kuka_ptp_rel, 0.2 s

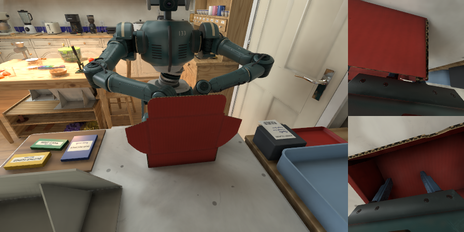R joints 77 16 -85 73 -103 87 -123, 527 -56 15, 1 0 -100, 0 100 0, 75. L joints 77 33 -98 108 -151 74 -92, 544 105 38, 71 2 -71, -1 100 2, 28. Torso joints 382. Base. Camera 981 -83 448, -83 10 -54, 12 99 1

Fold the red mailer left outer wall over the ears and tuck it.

L: PTP_REL {A1 -0.12, A2 -0.41, A3 0.00, A4 -0.23, A5 -0.09, A6 0.15, A7 0.15}
